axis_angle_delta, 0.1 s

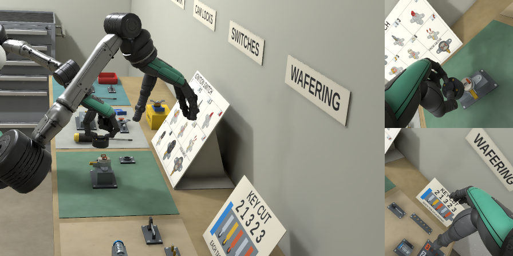R 456 -434 360, 0 0 -100, 100 0 0, 96, tips 15 -12 123, 21 106 124, 4 106 125, -13 107 122, -28 104 102. L 496 88 122, 0 1 -100, -94 35 0, 10, tips 18 -29 107, 18 -63 108, 6 -45 64, -10 -42 57, -22 -41 52. Base. Camera -86 -1634 762, 43 85 -31, 90 -44 7

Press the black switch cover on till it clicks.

right position: 0.0 0.0 0.0
left position: 0.4 -2.1 -0.8; rotation: 0.00 0.00 1.00 6.0; gripper: 0.0; thumb: 0.0 -0.1 -0.1; index: 0.0 0.4 -0.2; middle: 0.0 0.0 0.0; ring: 0.0 0.0 0.0; little: 0.1 0.1 0.0
base: 0.0 0.0 0.0
